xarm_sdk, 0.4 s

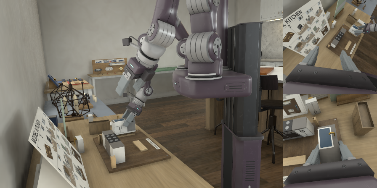R 420 -185 888, 60 27 -75, 41 -91 0, 56. L 329 268 1155, 51 -43 -75, -64 -77 0, 71. Base. Camera 245 1017 1276, 6 -98 -19, -100 -5 -5
right.set_servo_cartesian([420.4, -184.9, 888.2, 179.8, -41.2, 24.5])
right.set_gripper_position(508)
left.set_servo_cartesian([329.3, 267.6, 1154.9, -179.9, -41.4, -40.1])
left.set_gripper_position(644)
base.move(0.0, 0.0, 0.0)

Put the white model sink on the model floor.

right.set_servo_cartesian([420.6, -187.0, 887.7, 179.8, -41.2, 24.5])
right.set_gripper_position(417)
left.set_servo_cartesian([329.4, 267.3, 1155.0, -179.8, -41.5, -40.2])
base.move(0.1, -0.1, 0.0)
